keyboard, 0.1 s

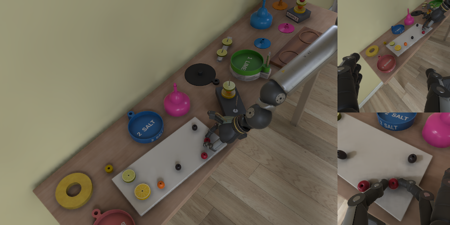R 59 922 600, -61 77 19, 25 -4 97, 18, tips 0 -20 145, 23 99 132, 0 16 147, -23 103 129. L -122 694 119, -18 52 84, 95 32 0, 126, tips 0 76 145, 23 -74 147, 0 -74 147, -23 -74 147. Base. Camera 1816, -7 78 62, 100 9 0

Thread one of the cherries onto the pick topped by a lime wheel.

R> r1 x15 index 0 -1 1
